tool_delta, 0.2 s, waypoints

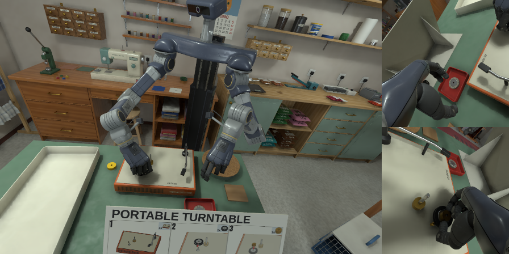R -129 574 479, -1 100 0, 85 1 -52, 13, tips 17 27 106, 18 67 107, 6 43 74, -10 40 66, -22 39 59. L 144 483 437, 0 100 0, 53 0 85, 60, tips 15 -9 124, 24 -84 125, 6 -85 125, -10 -40 66, -22 -39 60. Base. Camera 634, 8 56 82, 99 -14 0

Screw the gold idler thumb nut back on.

R501502500499500464494t500505500i500496500m500500501r500500500l500500500 L500500500500500500501t500500500i500500500m500500500r500500500l500500499 B500500500
